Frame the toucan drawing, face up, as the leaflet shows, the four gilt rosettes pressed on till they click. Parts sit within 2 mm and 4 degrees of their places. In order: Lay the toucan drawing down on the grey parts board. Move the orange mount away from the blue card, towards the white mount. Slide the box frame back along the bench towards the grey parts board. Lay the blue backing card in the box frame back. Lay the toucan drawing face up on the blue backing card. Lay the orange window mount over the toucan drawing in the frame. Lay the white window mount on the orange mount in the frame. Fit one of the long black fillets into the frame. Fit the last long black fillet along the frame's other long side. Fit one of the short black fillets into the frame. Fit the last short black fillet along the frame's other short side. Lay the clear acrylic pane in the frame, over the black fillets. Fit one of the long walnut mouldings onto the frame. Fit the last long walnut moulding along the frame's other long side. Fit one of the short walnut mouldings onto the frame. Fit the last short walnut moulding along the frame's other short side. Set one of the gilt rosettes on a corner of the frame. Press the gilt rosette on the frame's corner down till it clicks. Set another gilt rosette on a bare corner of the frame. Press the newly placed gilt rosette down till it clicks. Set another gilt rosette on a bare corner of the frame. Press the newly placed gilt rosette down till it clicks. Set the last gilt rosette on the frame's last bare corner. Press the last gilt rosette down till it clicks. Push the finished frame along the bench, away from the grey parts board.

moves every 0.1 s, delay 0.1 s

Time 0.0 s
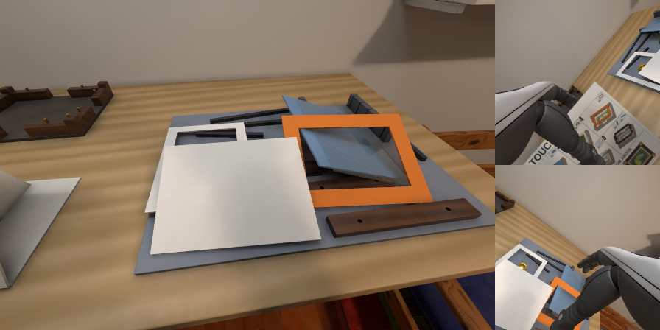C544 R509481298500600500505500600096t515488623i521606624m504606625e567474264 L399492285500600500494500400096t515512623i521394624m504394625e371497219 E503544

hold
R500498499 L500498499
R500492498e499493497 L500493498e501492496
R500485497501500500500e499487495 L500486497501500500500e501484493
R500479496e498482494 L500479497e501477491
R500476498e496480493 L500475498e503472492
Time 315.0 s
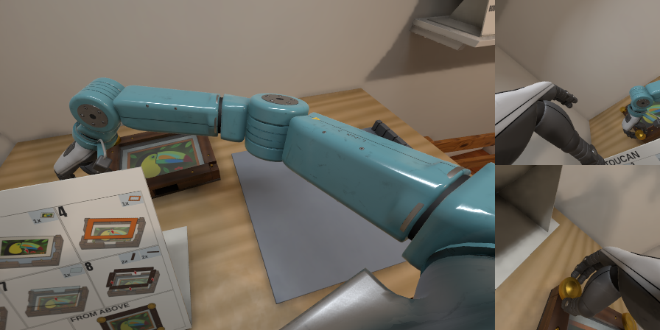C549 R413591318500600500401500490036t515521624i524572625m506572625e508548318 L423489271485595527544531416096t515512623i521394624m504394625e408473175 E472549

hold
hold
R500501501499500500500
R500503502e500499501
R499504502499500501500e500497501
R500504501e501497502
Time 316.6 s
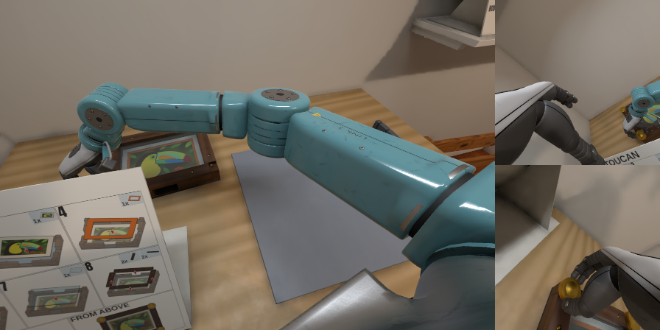C549 R413593319499600499401499490036t515520624i524572625m506571625e509546319 L423489271485595527544531416096t515512623i521394624m504394625e408473175 E472549

Rt500510498i500496499m500496499
Rt500503500i500499500m500499500
Rt500499500i500501500m500501500
Rt500499500i500502500m500502500
Rt500499500i500503500m500502500
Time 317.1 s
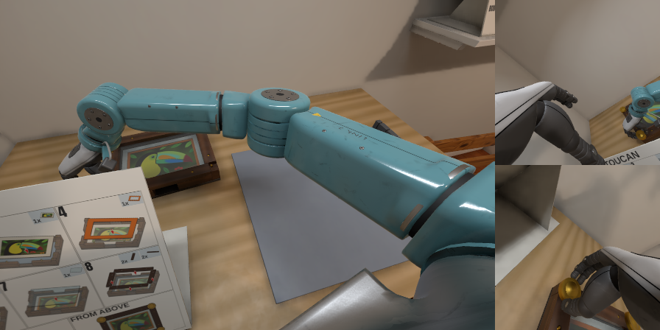C549 R413593319499600499401499490039t514519624i524573625m506572625e509546319 L423489271485595527544531416096t515512623i521394624m504394625e408473175 E472549

Rt500498500i500503500m500503500
Rt501495500i500505500m500506500
hold
Rt501498500
Ri500502500
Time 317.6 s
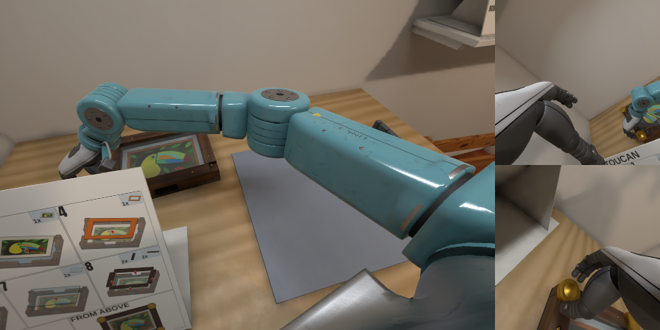C549 R413593319499600499401499490048t515514624i524578625m506578625e509546319 L423489271485595527544531416096t515512623i521394624m504394625e408473175 E472549

R501499500i500501500
R506495500501500499500
R511492501
R518493502
R521497501
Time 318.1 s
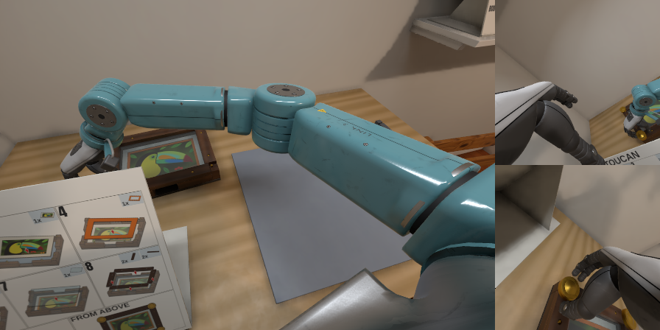C549 R416591319500600500401500490050t515514624i524579625m506579625e511545321 L423489271485595527544531416096t515512623i521394624m504394625e408473175 E472549

R515502501
R505506500
R500508500
R500509500
R501511500m500502501
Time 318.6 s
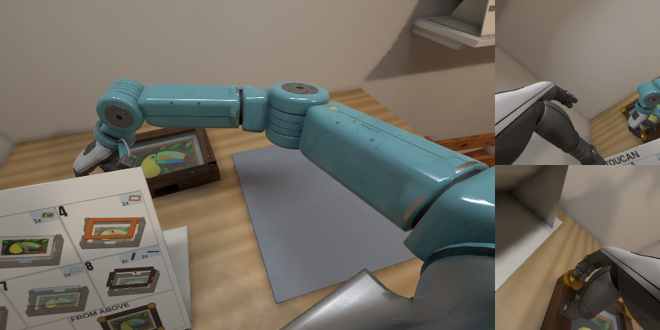C549 R421591319499600500401499490049t515514624i524579625m506577624e517546324 L423489271485595527544531416096t515512623i521394624m504394625e408473175 E472549

R501512500m500503502
R501511500500500498500
R501509500m500504503
R501503500m500505503
R501496501
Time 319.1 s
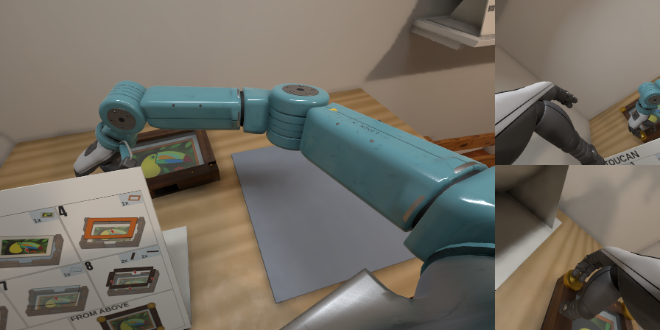C549 R421592319498600500401498490048t515514624i524579625m506577624e517547324 L423489271485595527544531416096t515512623i521394624m504394625e408473175 E472549

R501488500m500505503
R500482500
R500483499m500499499
R500488500m500497498e499490501
hold
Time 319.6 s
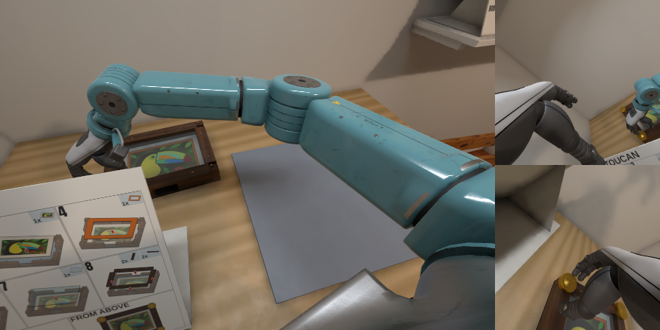C549 R421585319500600500401500490051t515514624i524579625m506581626e517543324 L423489271485595527544531416096t515512623i521394624m504394625e408473175 E472549

hold
hold
R501500500
R509501501
R520501502
R536502504
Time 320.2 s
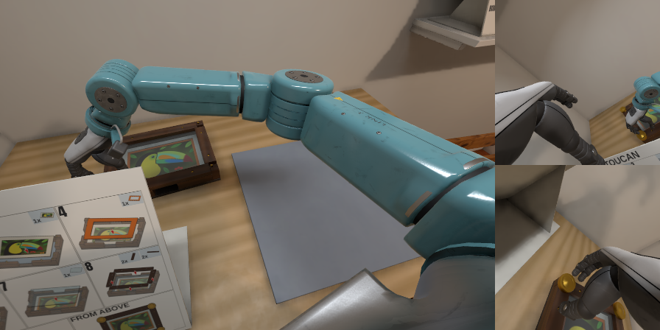C549 R423584319500600500401500490050t515514624i524579625m506579625e518542325 L423489271485595527544531416096t515512623i521394624m504394625e409473175 E472549

R549502505
R555503505
R556503505e555501511
R556503506e555499506
R556502506e556500502
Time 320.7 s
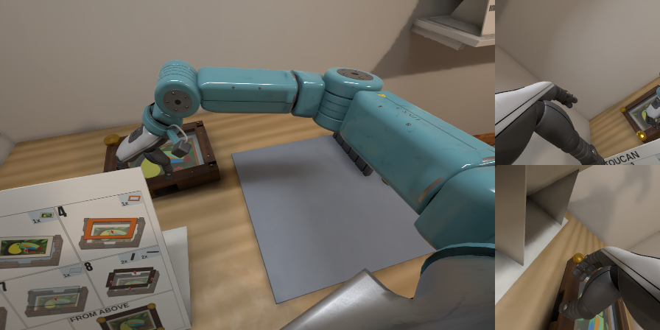C549 R447585322500600500401500490050t515514624i524579625m506579625e542544332 L423489271486595527544531416096t515512623i521394624m504394625e408473175 E472549

R556503505e556500497
R556503505
R556502506
R557503506
R556503506
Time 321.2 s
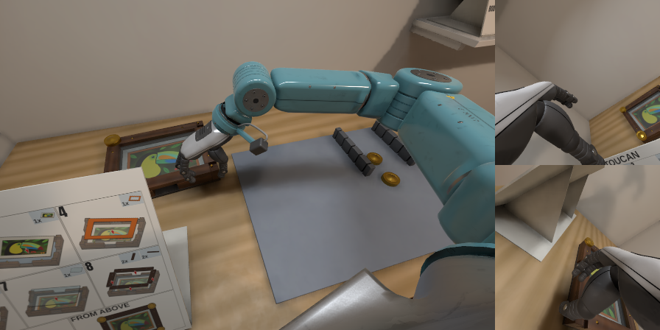C549 R480587325500600500401500490050t515514624i524579625m506579625e578544328 L423489271486595527544531416096t515512623i521394624m504394625e408473175 E472549

R556503506
R556503505
R556503506
R556503506
R556503506
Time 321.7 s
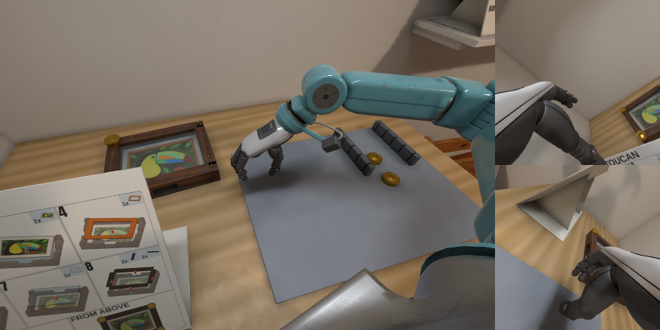C549 R509589328500600500401500490050t515514624i524579625m506579625e604540312 L423489271486595527544531416096t515512623i521394624m504394625e408473175 E472549

R556503505
R556503506
R556503506
R556503506e521487464
R556503506
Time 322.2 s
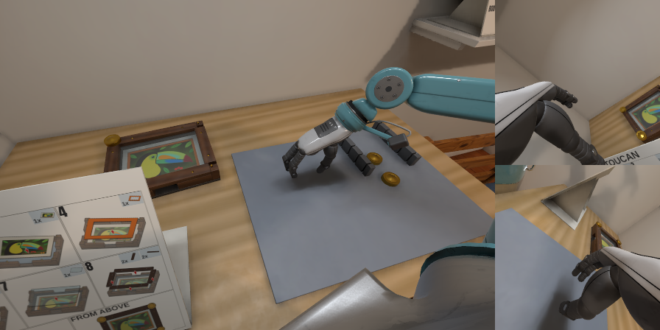C549 R536590331499600500401499490050t515514624i524579625m506579625e618533296 L423489271486595527544531416096t515512623i521394624m504394625e408473175 E472549

R555502506
R556503505
R556503505
R556503506
R555503506
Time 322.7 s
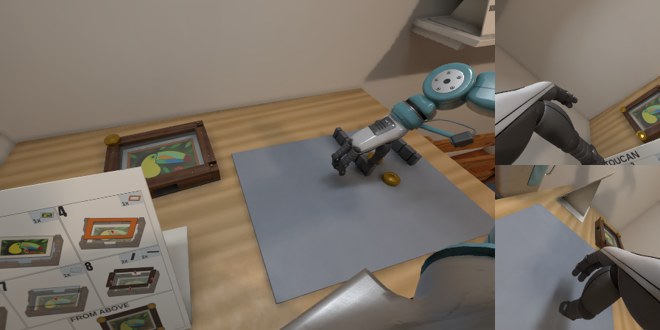C549 R569591334499600500401499490050t515514624i524579625m506579625e625527278 L423489271486595527544531416096t515512623i521394624m504394625e408473175 E472549

R553505505e503502490
R548507505
R537510504
R524512502
R512511501
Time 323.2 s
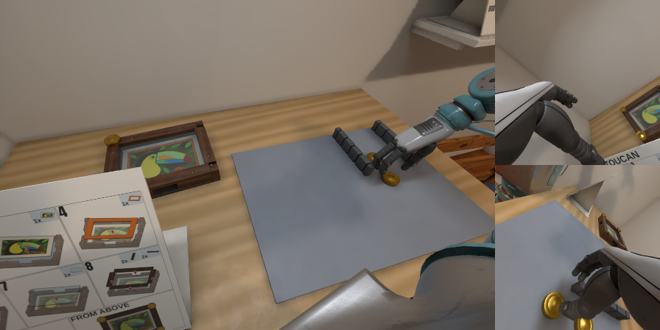C549 R593595336499600500401499490050t515514624i524579625m506579625e625528276 L423489271485595527544531416096t515512623i521394624m504394625e408473175 E472549

R506508501
hold
hold
hold
R500506500
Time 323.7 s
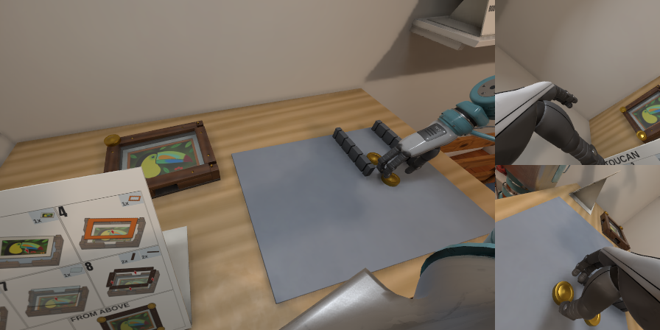C549 R595598337500600500401500490050t515514624i524579625m506579625e625528277 L423489271485595527544531416096t515512623i521394624m504394625e408473175 E472549

R500512499
R499515499
R499514500501500500500
R500509500
hold
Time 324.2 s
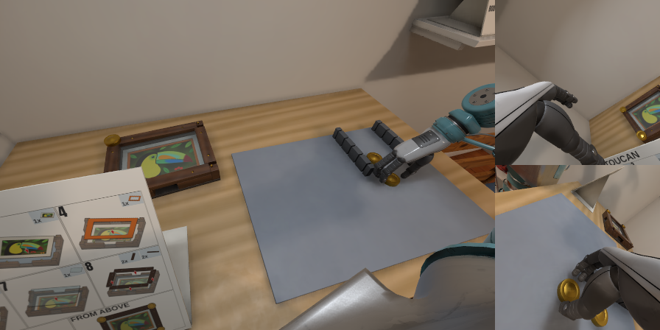C549 R595604336500600500401500490050t515514624i524579625m506579625e625529278 L423489271485595527544531416096t515512623i521394624m504394625e408473175 E472549

hold
hold
Rt500505500i500495500m500495500
hold
Ri500495500m500495500
Rt500504500i500495500m500495500
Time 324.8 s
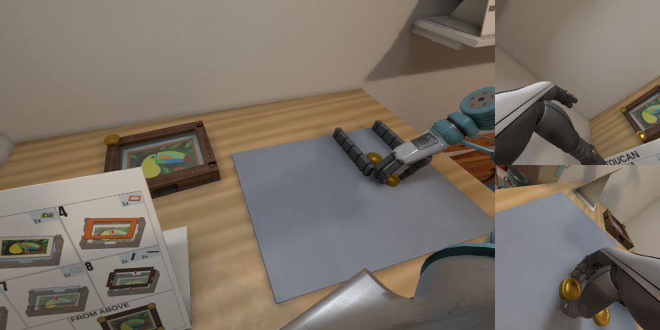C549 R595604336500600500401500490041t516518624i524575625m506575625e625529278 L423489271485595527544531416096t515512623i521394624m504394625e408473175 E472549

Rt500504500i500495500m500495500
Rt499500500i499500500m501500500
Rt500506499i499499499m500499499
Rt500512498i499496499m500496498
Rt501515497i500493499m499494498
Rm500494498
R499497500t501514497i500492499m500492498
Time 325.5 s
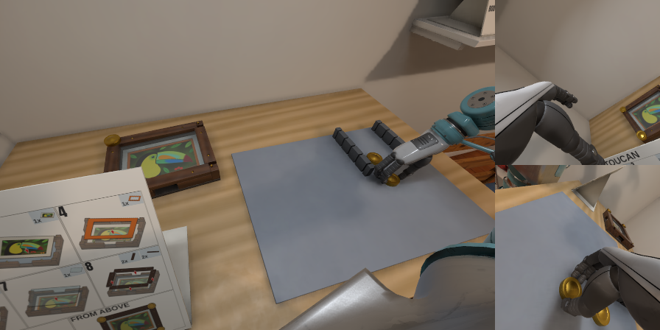C549 R595604336500600501401500490037t515520624i524573625m506573625e625529278 L423489271485595527544531416096t515512623i521394624m504394625e408473175 E472549

R499492500i499492499
R498483501500501500500
R495474502500502500500
R487468504500503500500
R478466507500506500500
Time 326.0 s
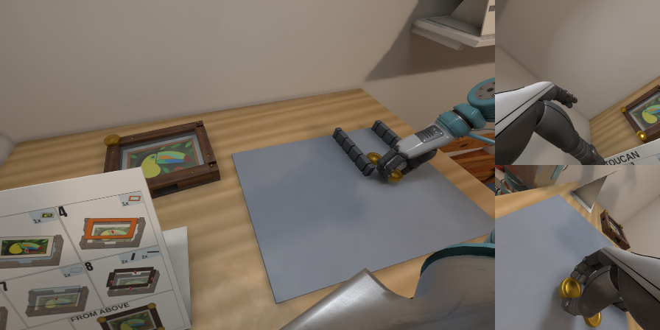C549 R594597337500600501400500491036t515521624i524572626m506572625e625528276 L423489271485595527544531416096t515512623i521394624m504394625e408473175 E472549

R469467511500508500500
R462469514500510500500
R456476516500511500500
R452485517500511501500
R449492518500511501500
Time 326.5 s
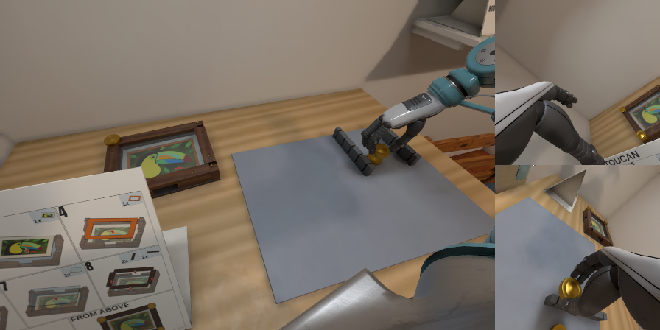C549 R574580344501600500400501508036t515521624i524572626m506572625e624527281 L423489271485595527544531416096t515512623i521394624m504394625e408473175 E472549

R448497519500511501500
R447499519500511501500
R447500519500511500500
R447501519500511500500
R447501519501511501500
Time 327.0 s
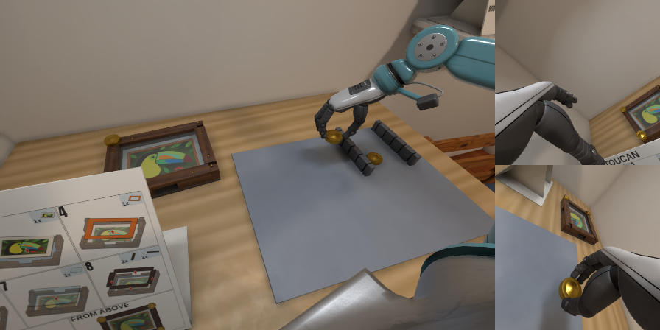C549 R547579354501600500404501528036t515521624i524572626m506572625e616533298 L423489271485595527544531416096t515512623i521394624m504394625e408473175 E472549

R447500519501511501500
R447499519501511500500t502514497
R447500519501512500500e464511536
R447501519500512500500e461508534
R447500519500511500500
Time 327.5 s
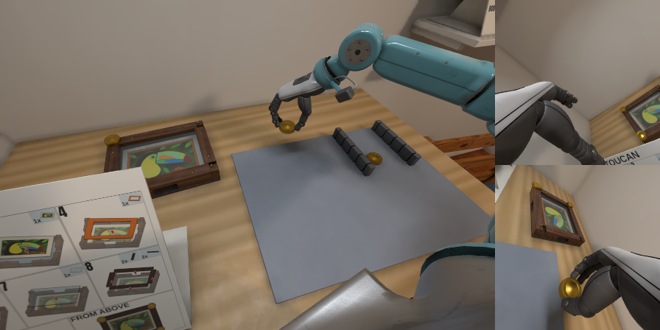C549 R518579363500600500412500547036t516521624i524572626m506572625e598540318 L423489271485595527544531416096t515512623i521394624m504394625e408473175 E472549

R447500519501511500500
R448501519501511500500
R448501519501511500500
R448502520501511500500
R448505520501511500500
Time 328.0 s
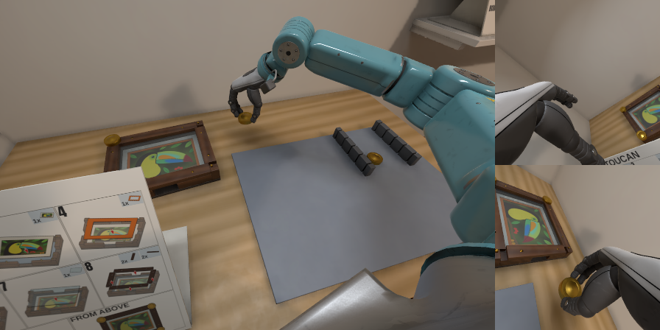C549 R490579373500600500422500563036t516521624i524572626m506572625e572543330 L423489271485595527544531416096t515512623i521394624m504394625e408473175 E472549

R450511519501511500500
R451516518501512500500e445501505
R455520517501511500500
R461520515501509499500
R470518512501507499500
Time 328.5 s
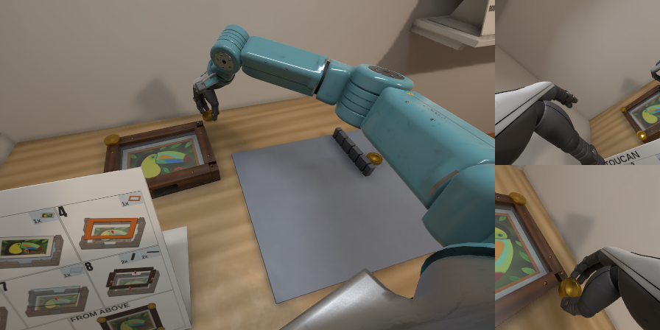C549 R466585382500600500435500576036t516521624i524572626m506572625e548544333 L423489271485595527544531416096t515512623i521394624m504394625e408473175 E472549

R481513509501505500500
R491508505501503500500
hold
R500501501
hold
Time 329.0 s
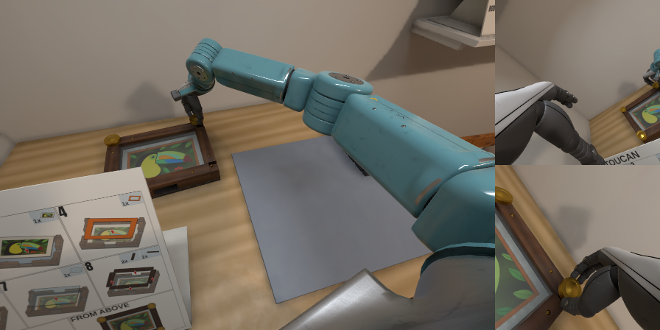C549 R457590385500600500441500581036t516521624i524572626m506572625e535545331 L423489271485595527544531416096t515512623i521394624m504394625e408473175 E472549

hold
R501501501498500501500
R502502503495500503500
R502503503495500503500
R501504502t500514497i499492498m500494499
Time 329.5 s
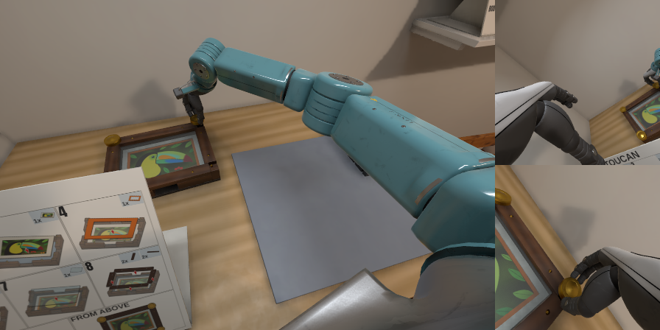C549 R457591386498600496441502581036t516521624i524572626m506572625e535546331 L423489271485595527544531416096t515512623i521394624m504394625e408473175 E472549

R500505500
R499504500
R500504500
R500504500
R500504500
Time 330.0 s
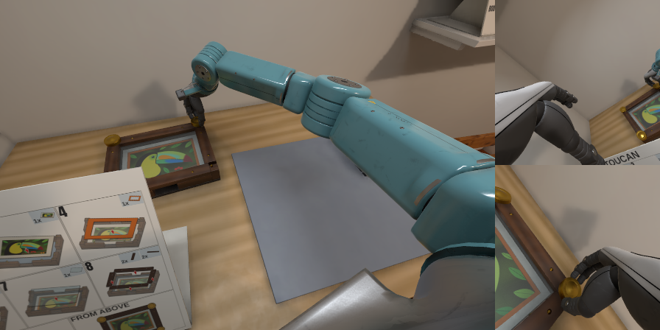C549 R457594386497600495441502581036t516521624i524572625m507572625e535547331 L423489271485595527544531416096t515512623i521394624m504394625e408473175 E472549

hold
hold
Rt500511498i499495499m500495499
Rt500504500i500498500m500498500
Rt500499500i500501500m500501500
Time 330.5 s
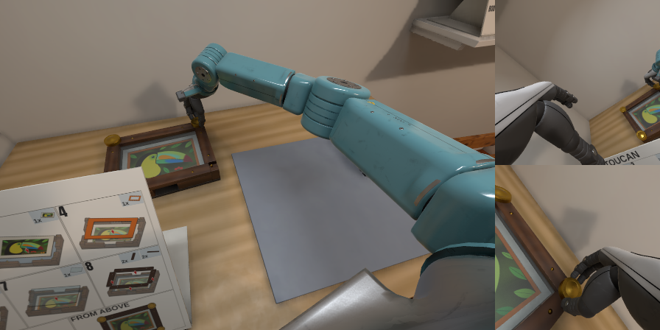C549 R457594386497600495441502581037t516520624i524572625m507572625e535547331 L423489271485595527544531416096t515512623i521394624m504394625e408473175 E472549

Rt500499500i500501500
Rt500499500i500502500m500502500
Rt500498500i500502500m500503500
Rt500495500i500506500m500507500
Rt500495500m500505500
Rt500497500
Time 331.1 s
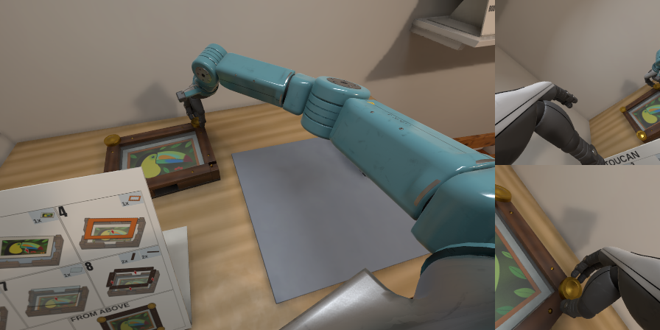C549 R457594386497600495441502581044t516517624i524575625m507576625e535547331 L423489271485595527544531416096t515512623i521394624m504394625e408473175 E472549

hold
Rt500501500
R500497500
R500494498502500499500
R503492494503500498500
R507492490503500498500
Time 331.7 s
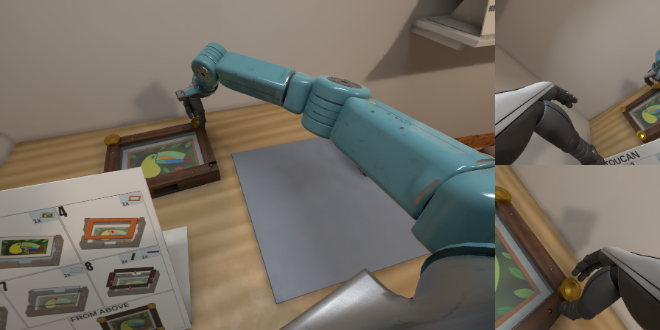C549 R457593385498600497441501581050t515514624i524579625m507579625e536546331 L423489271485595527544531416096t515512623i521394624m504394625e408473175 E472549

R511494485
R512497482
R509502488e515499502
R503506496
R500508499
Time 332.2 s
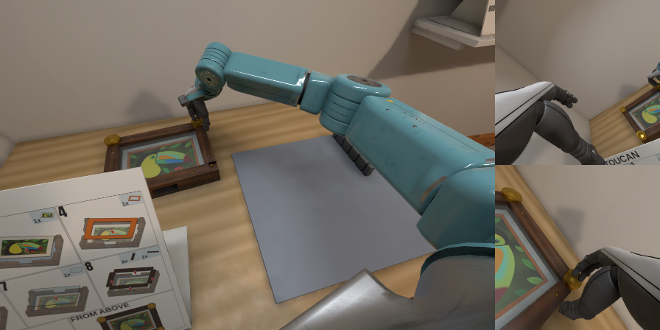C549 R462591379499600499441500581050t515515624i524579625m507579625e544547332 L423489271485595527544531416096t515512623i521394624m504394625e408473175 E472549

R500510499500500499500
R500512499
R500514500
Rm500502501
R501512499i500502501
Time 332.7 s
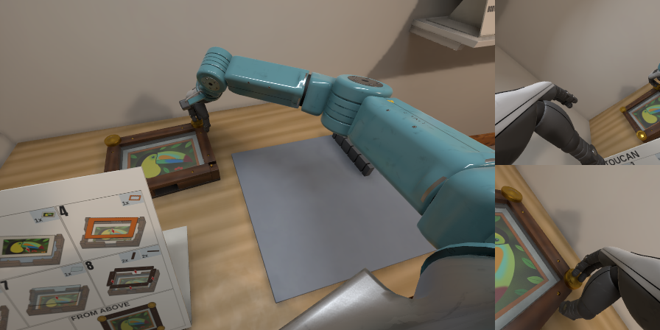C549 R461592380498600502441498581048t515515624i524578625m506577625e545547333 L423489271485595527544531416096t515512623i521394624m504394625e408473176 E472549

R501506499m500503501
R501499499i500503501m501504501
R501491500
R500483500
R500482500i500499500m500499500
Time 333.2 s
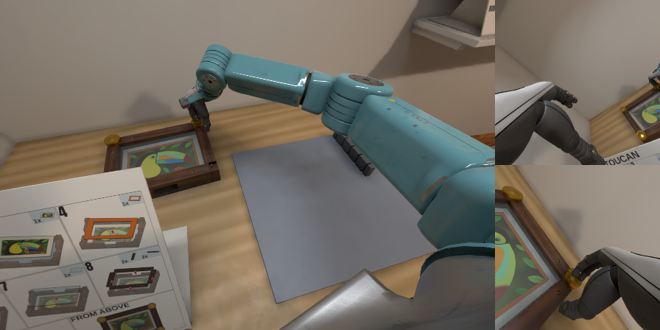C549 R462590379500600500441500581051t515514624i524580626m507581625e545546332 L423489271486595527544531416096t515512623i521394624m504394625e408473175 E472549

R500487500
hold
R499498500
hold
hold
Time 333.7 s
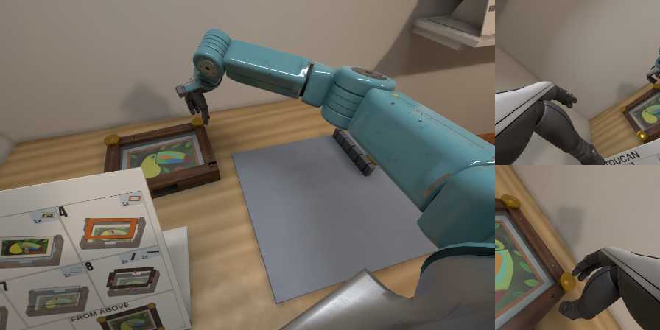C549 R462585379500600500441500581050t515514624i524579626m507580626e544544333 L423489271485595527544531416096t515512623i521394624m504394625e408473175 E472549

R509500499
R520500497500499500500
R535500494500497500500
R546501492499496500500
R552501491499496500500e555499495
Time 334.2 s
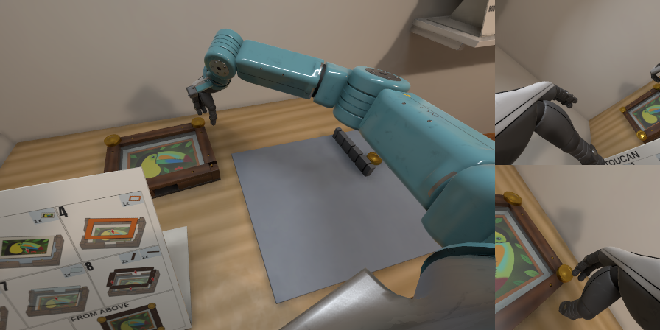C549 R470585378500600500440500580050t515515624i524579626m507580626e553544333 L423489271486595527544531416096t515512623i521394624m504394625e408473175 E472549

R553500490500496500500e555497491
R554500489500496500500e554497486
R554500490499496500500e552496482
R554500490499496500500
R553501490499496500500
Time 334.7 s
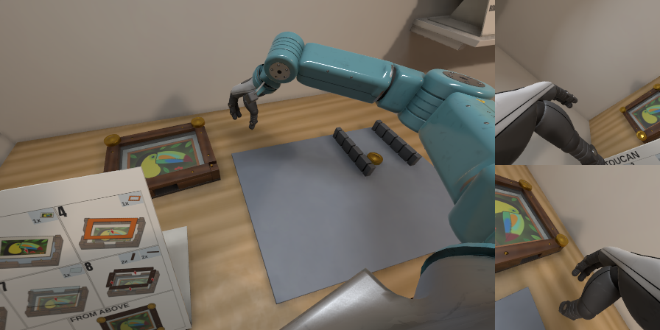C549 R498584372500600500434500575050t515515624i524579626m507580626e581543327 L423489271486595527544531416096t515512623i521394624m504394625e408473175 E472549

R553501490499496499500
R554500490499496499500
R554500490500496500500
R553500490499496500500
R553500491499496500500
